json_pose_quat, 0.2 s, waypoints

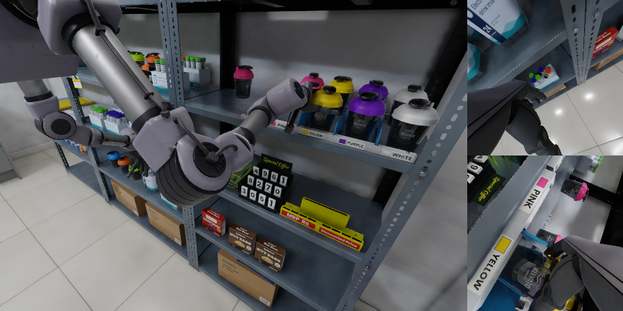R 574 -523 1334, 73 -64 -24, 66 75 -1, 96, tips 15 -12 123, 26 105 124, 5 107 126, -16 106 122, -39 100 104. L 330 263 858, -50 0 -87, -85 -18 49, 96, tips 15 12 123, 26 -105 124, 5 -106 125, -16 -106 122, -40 -102 103. Base. Camera -136 -672 1529, 71 49 -50, 58 -81 3
{"right": {"position": [0.574, -0.523, 1.334], "rotation": [0.576, 0.276, 0.737, -0.221], "gripper": 0.096, "thumb": [0.015, -0.012, 0.123], "index": [0.026, 0.105, 0.124], "middle": [0.005, 0.107, 0.126], "ring": [-0.016, 0.106, 0.122], "little": [-0.039, 0.100, 0.104]}, "left": {"position": [0.330, 0.263, 0.858], "rotation": [0.164, 0.742, -0.619, -0.198], "gripper": 0.096, "thumb": [0.015, 0.012, 0.123], "index": [0.026, -0.105, 0.124], "middle": [0.005, -0.106, 0.125], "ring": [-0.016, -0.106, 0.122], "little": [-0.040, -0.102, 0.103]}, "base": [0.000, 0.000, 0.000]}

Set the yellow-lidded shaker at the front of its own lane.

{"right": {"gripper": 0.094, "thumb": [0.015, -0.007, 0.124], "index": [0.025, 0.097, 0.125], "middle": [0.005, 0.101, 0.125], "ring": [-0.016, 0.101, 0.122], "little": [-0.038, 0.095, 0.106]}}
